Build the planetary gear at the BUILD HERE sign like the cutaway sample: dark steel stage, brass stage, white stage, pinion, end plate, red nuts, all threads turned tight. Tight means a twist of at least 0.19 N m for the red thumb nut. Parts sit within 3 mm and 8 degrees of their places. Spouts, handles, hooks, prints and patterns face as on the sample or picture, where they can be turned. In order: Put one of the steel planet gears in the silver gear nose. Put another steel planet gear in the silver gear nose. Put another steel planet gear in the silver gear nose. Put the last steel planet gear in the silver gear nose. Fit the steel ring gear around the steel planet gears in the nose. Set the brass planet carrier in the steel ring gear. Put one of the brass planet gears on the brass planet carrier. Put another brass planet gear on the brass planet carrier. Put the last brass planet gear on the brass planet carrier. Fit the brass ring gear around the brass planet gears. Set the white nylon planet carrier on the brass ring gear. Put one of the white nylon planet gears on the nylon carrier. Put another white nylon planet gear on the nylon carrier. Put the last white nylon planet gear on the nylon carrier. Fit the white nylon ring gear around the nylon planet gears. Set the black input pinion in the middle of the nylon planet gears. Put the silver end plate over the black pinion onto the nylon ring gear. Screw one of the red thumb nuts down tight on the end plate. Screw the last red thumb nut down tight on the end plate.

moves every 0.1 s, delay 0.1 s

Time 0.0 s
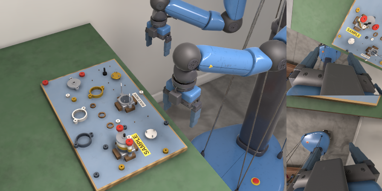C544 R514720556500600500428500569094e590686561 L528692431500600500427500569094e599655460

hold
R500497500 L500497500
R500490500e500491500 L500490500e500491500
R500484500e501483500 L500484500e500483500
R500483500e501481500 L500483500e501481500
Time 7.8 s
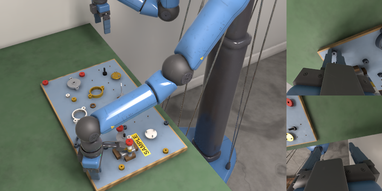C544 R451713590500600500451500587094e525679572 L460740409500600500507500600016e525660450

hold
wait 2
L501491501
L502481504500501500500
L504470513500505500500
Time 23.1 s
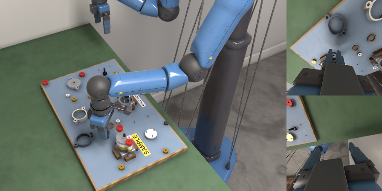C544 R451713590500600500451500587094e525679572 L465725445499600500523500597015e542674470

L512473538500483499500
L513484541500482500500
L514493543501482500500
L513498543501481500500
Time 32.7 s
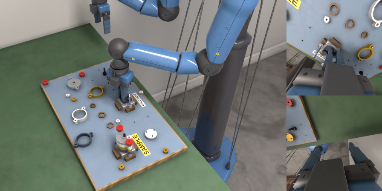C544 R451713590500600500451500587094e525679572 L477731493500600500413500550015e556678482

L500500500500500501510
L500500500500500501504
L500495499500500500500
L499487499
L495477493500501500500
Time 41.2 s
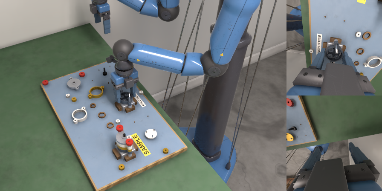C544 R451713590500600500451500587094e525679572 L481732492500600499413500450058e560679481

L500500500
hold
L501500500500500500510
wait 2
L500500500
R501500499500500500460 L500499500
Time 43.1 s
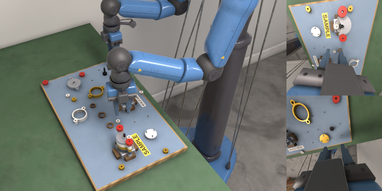C544 R468723541500600501456499590043e535678583 L480713448500600500402500481030e553677473

R508530477 L499500445500512500500
R504519487 L499501446500512500500
R501509495 L499502448499512500500
L499505453499510500500
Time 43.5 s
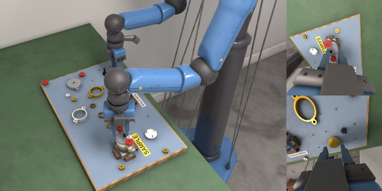C544 R470732535500600500456500590043e533678584 L480713428500600501400500497030e548675466

L499517467499507500500
L499531482499504500500
L500542493
L500545499
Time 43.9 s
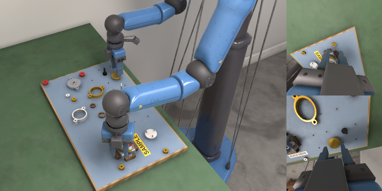C544 R470733535500600500456500590043e533678584 L480723415500600500400500506030e545673460

L500535501
L500521501
L500509500
hold
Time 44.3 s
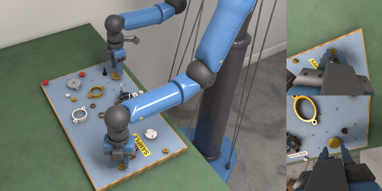C544 R470733535500600500456500590043e533678584 L480736415500600500400500506030e546673461

hold
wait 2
R500507500 L501506500
R500514500 L501512500
R500512500 L501511500
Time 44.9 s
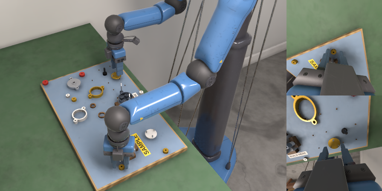C544 R470734535500600500456500590043e533678584 L480737415500600500400500506030e546673461

R500507500 L500506500500501500500
hold
L500500501500500500500
R501500501500500500460 L500500501500500500470
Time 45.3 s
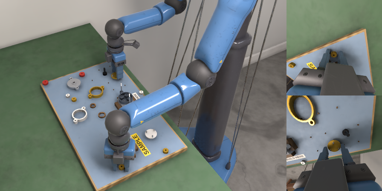C544 R470738535500600500456500590043e533678584 L480740415500600500400500507030e545673460

R501500501500500500460
R500499500500500500460
hold
R500500500500500500469
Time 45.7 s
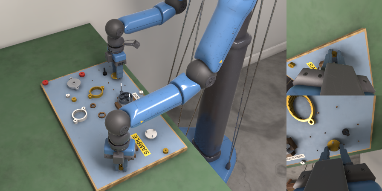C544 R470737535500600500456500590030e533678584 L480741415500600500400500507017e545673461

R500500500
hold
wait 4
R500490499
R501478497500502500500
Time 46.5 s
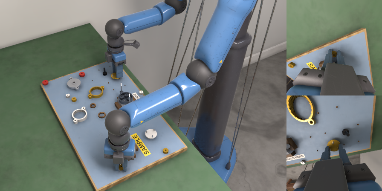C544 R470736535500600500456500590030e533678584 L480741415500600500400500507017e545673461

R503464490500506500500
R505455483500511500500
R507454476500515500500
R507461472499518500500
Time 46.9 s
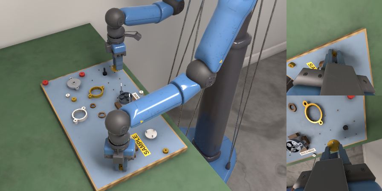C544 R472718528499600500470500595030e529679582 L480741415500600500400500507017e545673461

R508475470499519500500
R508489469498519500500
R508497469498519500500
R509499470499519500500
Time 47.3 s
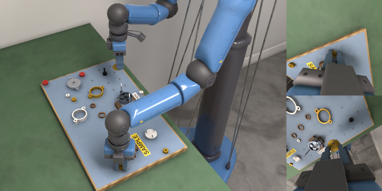C544 R475712516499600498495502600030e523679577 L480741415500600500400500507017e545673461

R509499470499520500500
R509500470499520499500
R508500470500519499500
R508499470500519499500
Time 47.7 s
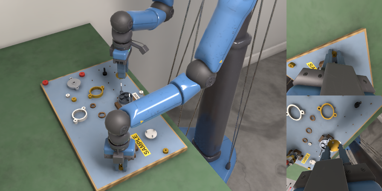C544 R479712503499600498525502597030e518679571 L480741415500600500400500507017e545673461

R508500472500518499500
R507504477500515499500
R505515485501510499500
R502527493501505499500
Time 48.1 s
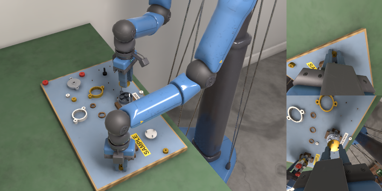C544 R483715491500600500549500587030e514679561 L480741415500600500400500507017e545673461

R500528498
R500521501
R500511501
hold
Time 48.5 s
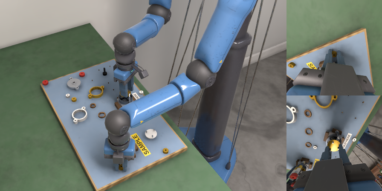C544 R483724491500600500550499587030e515679562 L480741415500600500400500507017e545673461

hold
hold
R501503500
R500507500
R500508500
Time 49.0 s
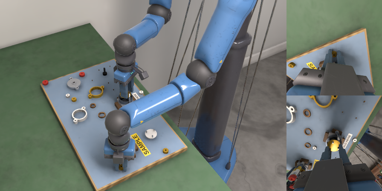C544 R483726491500600500550500587030e515679563 L480741415500600500400500507017e545673461

R500506501
R500505500
R500504500
R501503500
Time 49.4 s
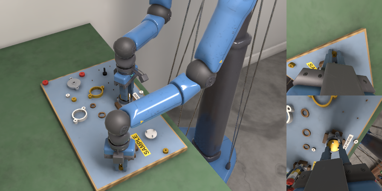C544 R483728491500600500550500587030e515679563 L480741415500600500400500507017e545673461

R501503500
R500502500
hold
hold
R500501500500500500510
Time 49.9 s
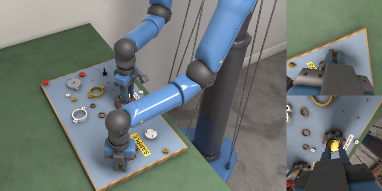C544 R483729491500600500550500587030e515679563 L480741415500600500400500507017e545673461

R500501500500500500506
hold
hold
R500494500 L500495500
R500485500 L500486500
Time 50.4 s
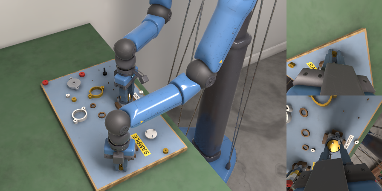C544 R483730491500600500550500587036e515679563 L480740415500600500400500507017e546673461

R497473502 L501474500
R492462505 L501460500
R481464511500501500500 L500451503
R467478519 L499450508
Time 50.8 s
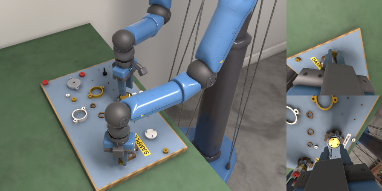C544 R480717492500600499550500587036e514679562 L480727415500600500400500507017e546674461

R457490525500502500500 L499458520500498499500
R452497528 L499470535500497499500
R451500529501502501500 L499483547501497500500
R451500529501502501500 L499493552501497501500
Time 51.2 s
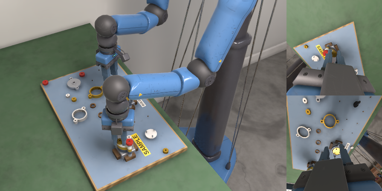C544 R461712503501600499552500585036e509678561 L480711426500600499400500504017e547675466

R452500529 L499499553500497501500
R451501528500502500500 L499500553500497501500
R453509526 L498500553500497501500
R457521524501501501500 L498501553501496501500
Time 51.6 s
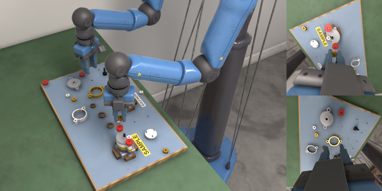C544 R443713514501600499554500584036e503677560 L479710446499600499400499500017e551677472

R467526519501501501500 L498501553501496501500
R481522511 L498500554501497501500
R492514505 L499502553501497500500
R498506502 L500506552501497498500
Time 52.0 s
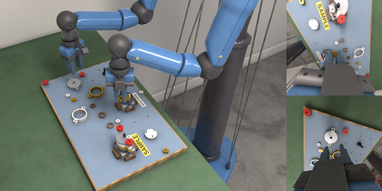C544 R428722522501600500555500583036e497676560 L478710473497600499400497494017e555678479

L500515547501497498500
L499528538501497499500
L500532525
L500524511
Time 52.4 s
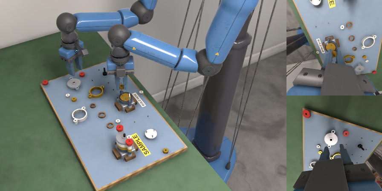C544 R428723522500600500555500583036e497676560 L478717490500600499400500490017e555678481

R500500499 L500513503
L500505500
hold
hold
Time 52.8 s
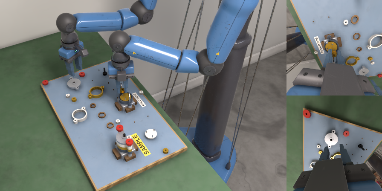C544 R428723522500600500555500583036e497676560 L478724493500600500401500490017e556678482

hold
L500505500
L500509501
L500509500
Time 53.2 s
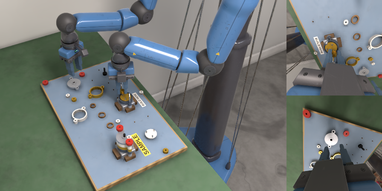C544 R428723522500600500555500583036e497676560 L478725493500600500401500490017e556678482

L500508500
L500507500
L500506500
hold
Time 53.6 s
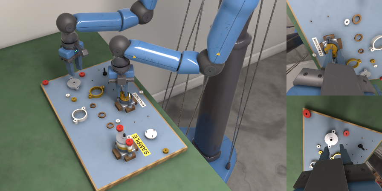C544 R428723522500600500555500583036e497676560 L478729493500600500401500490017e557678481

L500501500
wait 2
L500500500500500499510
L500500500500500499504
R500500496500500500494 L500495500
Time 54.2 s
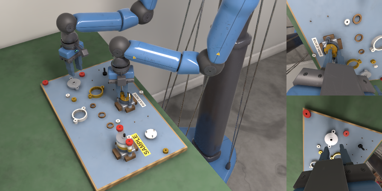C544 R428723522500600500555500583036e497676560 L478729493501600500401501490017e556678482

R500500488 L500486500
R500502475 L502475498500501501500
R500505462 L505465493500503500500
R501513457 L513469482500507500509
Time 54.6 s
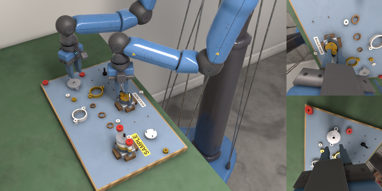C544 R428724514500600500555500583030e494674556 L478721492500600500400500491021e556678481

R501524459 L522482468500513500500
R501527469 L529494459500517499500
R501521482 L532498456500519499500
R500513493 L533500455500520500500
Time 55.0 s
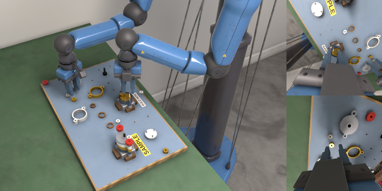C544 R428734498500600501555499583030e490671548 L488714478500600500401500511030e566679479

L533500455499520500500
L533501455499519500500
L533503455499519499500
R500500500 L531511456499519499500
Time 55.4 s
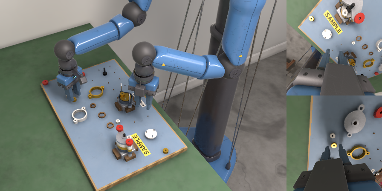C544 R428736498500600500555500583030e489671548 L501714461500600501407499537030e575679480

L528523459499517500500
L526533463499515500500
L524539467499514499500
L519537473499512500500
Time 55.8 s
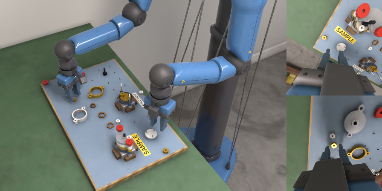C544 R428736498500600500555500583030e489671548 L513723443500600500419499559030e581679484

L513530482500508500500
L507520490500504500500
hold
hold
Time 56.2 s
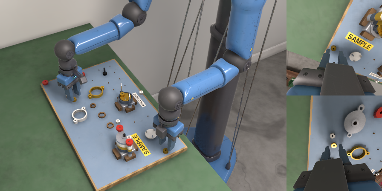C544 R428736498500600500555500583030e489671548 L519736435500600501428499569030e580679486

hold
L501500500
R500501500 L501501500
R500506500 L501506500
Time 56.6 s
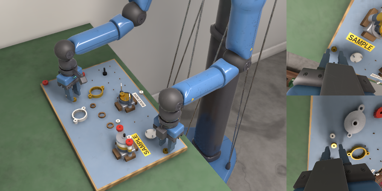C544 R428736498500600500555500583030e489671548 L520736435500600500428500569030e581679486

R501510499 L501511500
R501510500 L501510500
R500506500 L500507500
R500503500 L500503500499500500500
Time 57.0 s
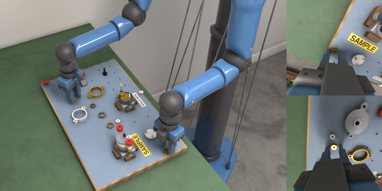C544 R428740497500600500555500583030e489670548 L520740435500600501428500569030e581679486

hold
hold
R500499500500500500470 L500500500500500500470
hold
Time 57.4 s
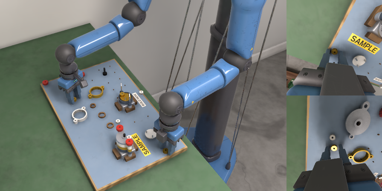C544 R428740497500600500555500583030e489670548 L520740435500600500428500569030e581679486

hold
L500499500
hold
hold
hold
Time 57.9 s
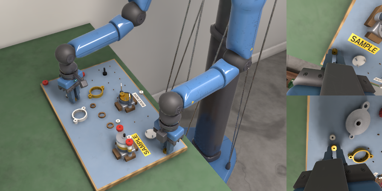C544 R428740497500600500555500583017e489670548 L520740435500600500428500569017e581679486

hold
R502490500
R505479499
R515468498
R527460495
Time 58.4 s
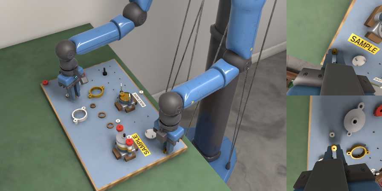C544 R430734497500600500555500583017e490671548 L520740434500600500428500569017e581679486

R536460493
R543466492
R548478491
R552489490
